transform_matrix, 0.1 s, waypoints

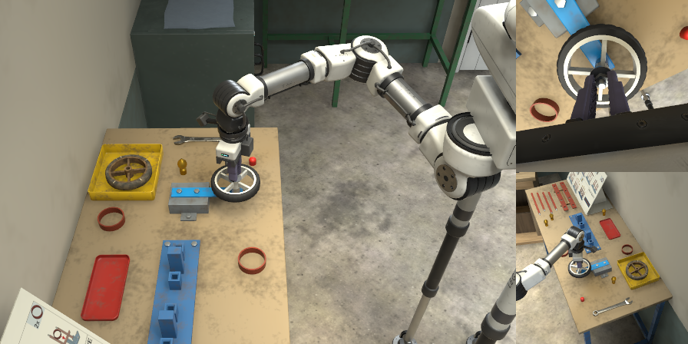R 738 -138 108, 0 0 -100, -33 -94 0, 16. Base. Camera 698 799 1013, -1 -72 -69, -100 2 0
matrix: 0.944 -0.330 -0.004 0.738 -0.330 -0.944 0.000 -0.138 -0.004 0.001 -1.000 0.108; gripper: 0.016
base: 0.000 0.000 0.000

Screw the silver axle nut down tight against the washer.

matrix: 0.316 -0.949 -0.004 0.738 -0.949 -0.316 -0.006 -0.137 0.004 0.006 -1.000 0.108; gripper: 0.000
